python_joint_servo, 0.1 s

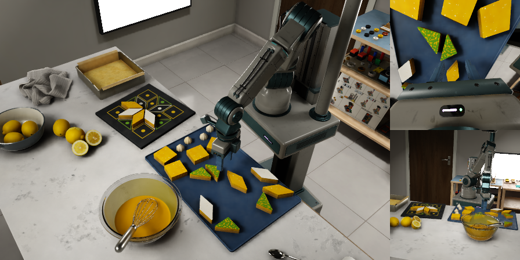R joints -66 28 -45 110 25 51 72, 456 238 68, 0 0 -100, -89 -46 0, 50. Torso joints 510. Base. Camera 975 954 1004, -36 -65 -67, -87 49 1
arm.servo_j([-1.156, 0.494, -0.778, 1.925, 0.436, 0.899, 1.253])
arm.gripper.move(0.050)
torso.move(0.510)
base.move(0.000, 0.000, 0.000)

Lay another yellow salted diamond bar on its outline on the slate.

arm.servo_j([-1.219, 0.533, -0.744, 1.879, 0.450, 0.905, 1.335])
